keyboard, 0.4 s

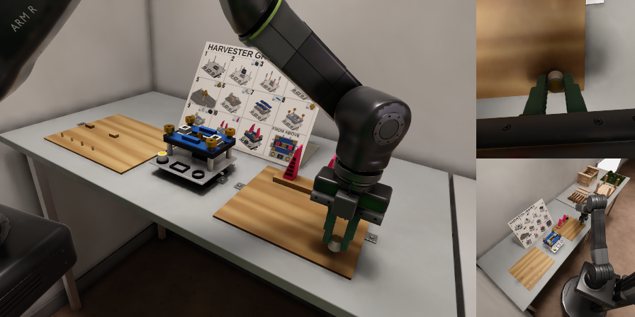R 199 362 399, 0 100 0, 86 0 -51, 20. Base. Camera 399, 3 47 88, 100 -7 0

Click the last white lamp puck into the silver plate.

> a70 r20 w50 x20
